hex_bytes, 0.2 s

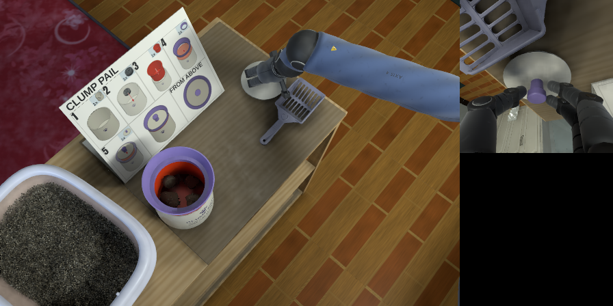R 111 1118 750, -16 88 45, -95 -2 -31, 37, tips 0 -30 177, 15 29 178, -15 29 178. Base. Camera 1173, 0 92 40, 100 0 0

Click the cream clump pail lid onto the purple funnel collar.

800800800800800800E188008307FA8007DB7FD8007CD801800800800
